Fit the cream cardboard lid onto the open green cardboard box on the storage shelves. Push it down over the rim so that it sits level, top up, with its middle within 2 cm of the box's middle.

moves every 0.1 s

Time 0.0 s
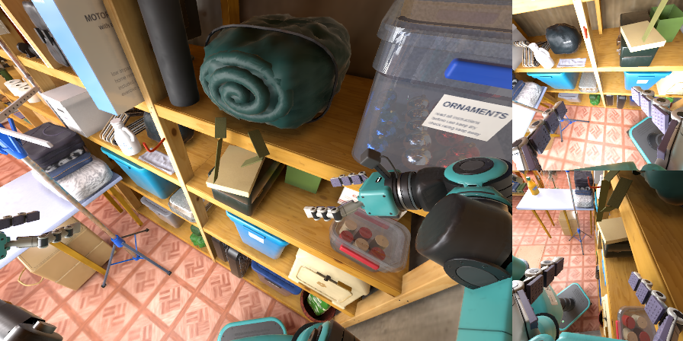C547 R537597321440567544566511574116e510567210 L378612314521563574597499474116e464552236

R501499499 L501498499
R501501499 L501500499
R501505499e500507500 L501505499e500507500
R501513498e500514500 L501513499e500514500
R501521498e499522500 L501521499e500522500
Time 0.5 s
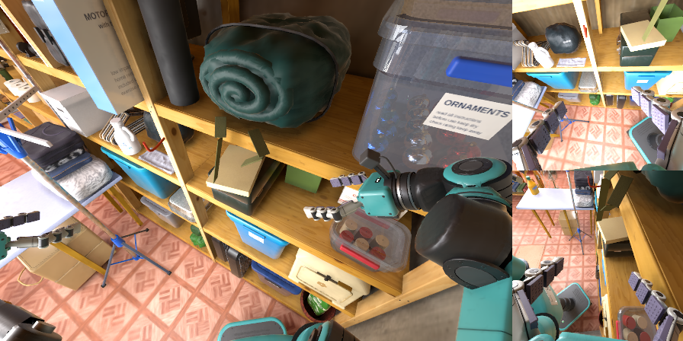C547 R537597321440567544566511574116e510567210 L378612314521564574597499474116e464552236

R501528499e499526500 L501528499e499526500
R501532499e499528500 L501531499e499528500
R502531499e500529500 L501531499e499528500
R502530499e500529500 L501529499e500529500
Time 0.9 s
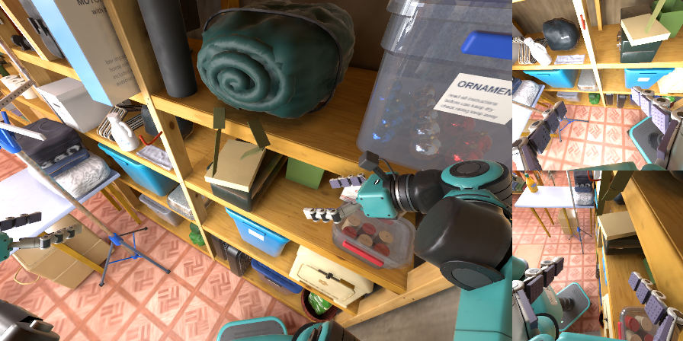C547 R537598321440567544566511574116e510567210 L378614315521563574597499474116e464552236

R502528499e500529500 L501527498e501529500
R501528499e500529500 L501527498e501529500
R501527499e500529500 L501527498e501529500
R501527498e500529500 L501527499e501529500
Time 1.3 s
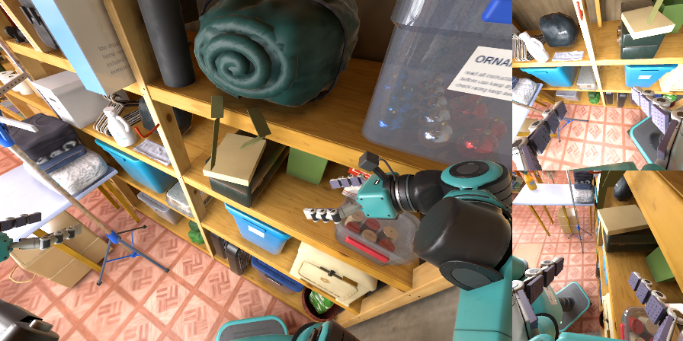C547 R537599322440567544566511574116e510567210 L377614314521563574597499474116e464552236

R501528498e500529500 L501528499e500529500
R501527498e500529500 L501526499e501529500
R501527499e500529500 L502526499e501529500
R501528499e500529500 L502527499e501529500
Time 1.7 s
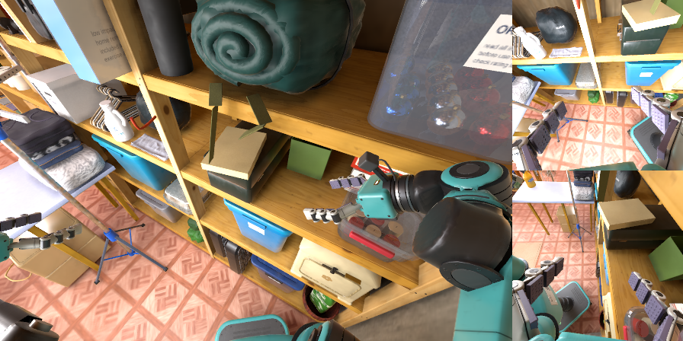C547 R537599321440567544566511574116e510567210 L377614314521563574597499474116e464552236

R501526499e500529500 L502526499e501529500
R501521499e501528501 L501521499e502529500
R501513499e501521501 L501513499e501522500
hold
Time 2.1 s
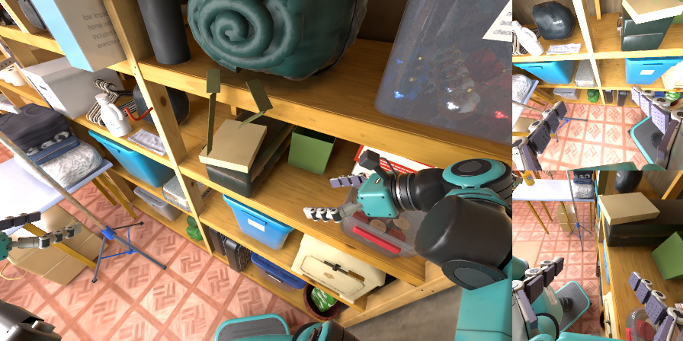C547 R537597321440567544566511574116e510567210 L378612314521564574597499474116e464552236

hold
hold
hold
L503500501501501501460
R501500499 L507501503503503503460
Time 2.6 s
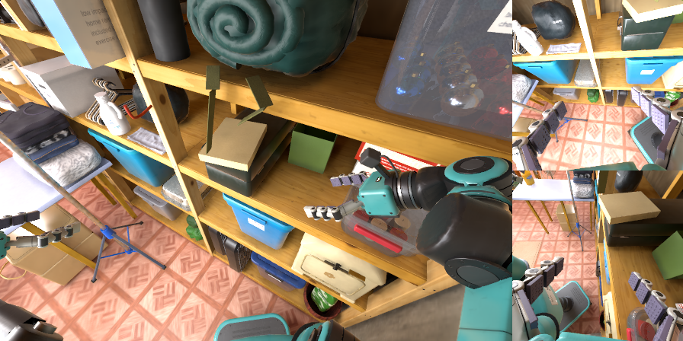C547 R537597321440567544566511574116e510567210 L378612315521563574597499474116e465552236

L514503508505505506460
L521504513507508509500
L528505518510510512460
L533506521512512514475
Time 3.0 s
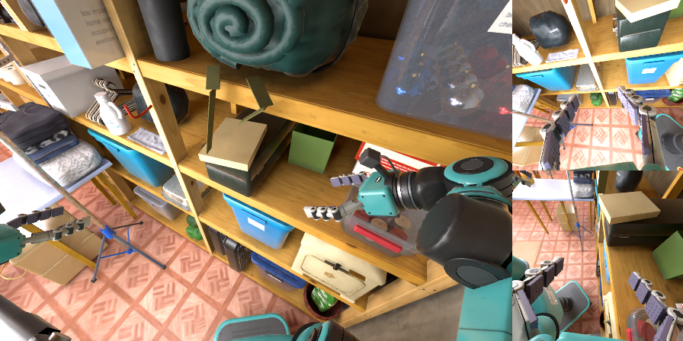C547 R537597321440567544566511574116e511567210 L383613318521560577594509467076e467553235

L535508522513513515500
L537508523513514516500
L537508524514514516500
L537508524514514516500
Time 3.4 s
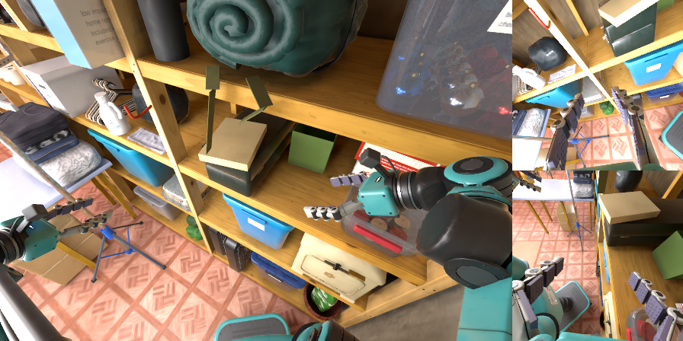C547 R537597321440567544566511574116e510567210 L394616326523553582585529457056e471554231

L538507523514514516500
L539506522514514516500
L542505520515514515500
L544504519515514515500
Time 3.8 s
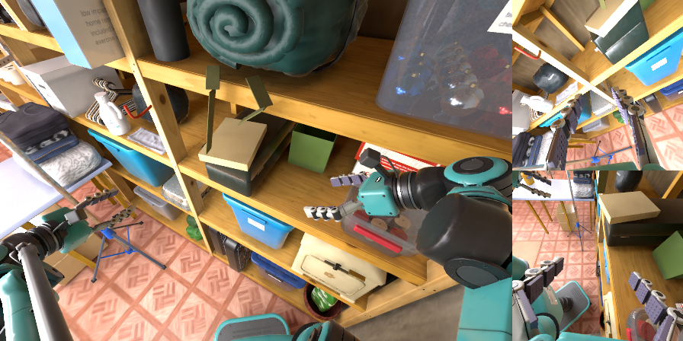C547 R537597321440567544566511574116e510567210 L405619333528544585572550451056e472555228

L545503518515513515500
L545502517515514515500
L546502517516514515500
L547502517516514514500
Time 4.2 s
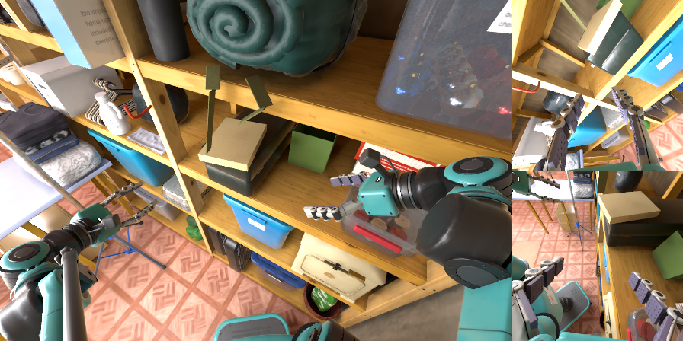C547 R537597321440567544566511574116e510567210 L419620339534535587555568451056e472555224

L547502517516514514500
L548501517517514513500
L549501516517514513500
L550500516517514513500
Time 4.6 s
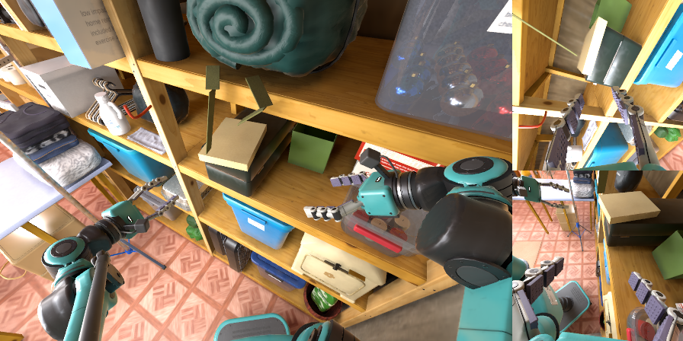C547 R537597321440567544566511574116e510567210 L434621345542525587537583458056e468554223

L552500516517514512500
L554499516517514512500
L555499516518514511500
L557499517518514511500
